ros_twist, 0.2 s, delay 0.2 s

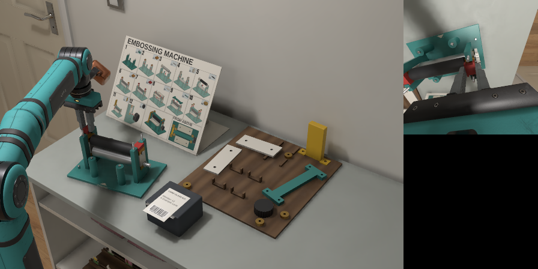R 580 90 156, 0 0 -100, 14 99 0, 21. Base. Camera -660 -690 1117, 77 26 -58, 29 -96 -3

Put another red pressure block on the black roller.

twist: {linear: {x: 0.000, y: -0.001, z: -0.006}, angular: {x: 0.00, y: 0.00, z: 0.00}}
gripper: {position: 0.000}
cmd_vel: {linear: {x: 0.000, y: 0.000}, angular: {z: 0.00}}
